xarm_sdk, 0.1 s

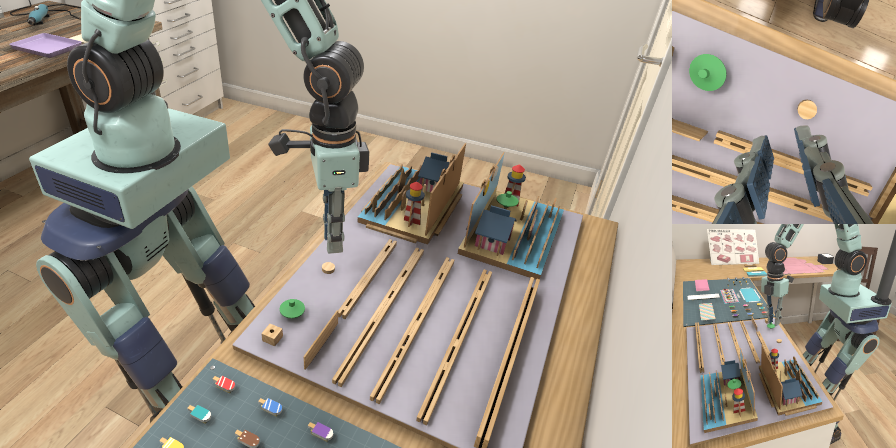R 396 48 119, -1 1 -100, -60 80 2, 24. Base. Camera 718 -564 662, -37 71 -60, 88 47 1
arm.set_servo_cartesian([395.6, 48.1, 119.4, 179.1, 0.2, -143.4])
arm.set_gripper_position(148)
base.move(0.0, 0.0, 0.0)

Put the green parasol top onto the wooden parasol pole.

arm.set_servo_cartesian([384.1, -3.1, 103.4, 179.6, 0.1, -144.4])
